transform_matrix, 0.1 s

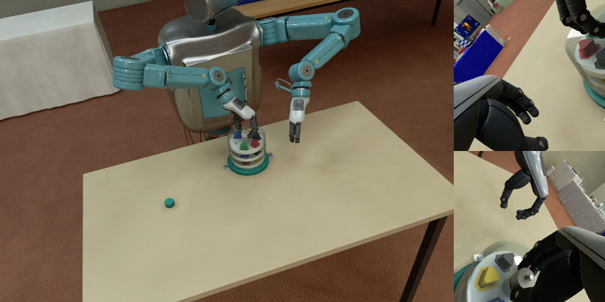R 413 -22 141, 1 -1 -100, 83 56 0, 24, tips 15 24 124, 24 63 126, 6 64 126. L 484 135 111, 0 0 -100, -85 53 0, 29, tips 15 -24 124, 24 -69 125, 7 -69 125. Base. Camera 1399 -414 941, -74 23 -64, 38 92 -10
right matrix: -0.563 0.826 0.008 0.413 0.826 0.563 -0.005 -0.022 -0.009 0.004 -1.000 0.141; gripper: 0.024; thumb: 0.015 0.024 0.124; index: 0.024 0.063 0.126; middle: 0.006 0.064 0.126
left matrix: -0.529 -0.848 0.002 0.484 -0.848 0.529 0.000 0.135 0.000 -0.002 -1.000 0.111; gripper: 0.029; thumb: 0.015 -0.024 0.124; index: 0.024 -0.069 0.125; middle: 0.007 -0.069 0.125
base: 0.000 0.000 0.000

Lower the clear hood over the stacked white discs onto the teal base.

right matrix: -0.564 0.826 0.007 0.413 0.826 0.564 -0.006 -0.023 -0.009 0.003 -1.000 0.142; gripper: 0.028; thumb: 0.015 0.022 0.124; index: 0.024 0.066 0.125; middle: 0.006 0.067 0.125
left gripper: 0.030; thumb: 0.015 -0.025 0.124
